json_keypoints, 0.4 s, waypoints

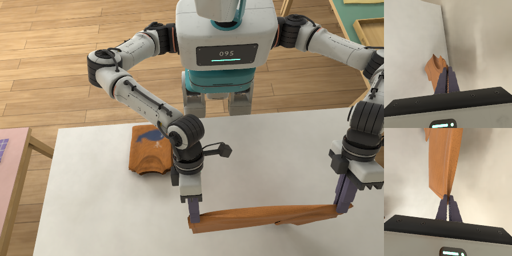R 658 -121 338, 57 2 -82, 82 3 57, 6. L 644 258 339, 58 2 -81, 81 3 58, 4. Base. Camera 716 -94 1006, -42 -4 -90, 2 100 -5
{"right": {"points": [589.0, -124.1, 436.0, 647.0, -121.8, 330.2, 668.6, -120.9, 345.3]}, "left": {"points": [574.5, 255.2, 436.2, 654.0, 257.9, 345.6, 634.5, 257.1, 331.6]}, "base": [0.0, 0.0, 0.000]}

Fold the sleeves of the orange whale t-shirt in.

{"right": {"points": [552.3, -125.1, 403.1, 612.3, -123.0, 298.7, 628.7, -122.4, 310.1]}, "left": {"points": [539.0, 254.1, 403.8, 615.9, 256.5, 311.0, 598.6, 255.9, 299.1]}, "base": [-0.1, 0.0, 0.000]}
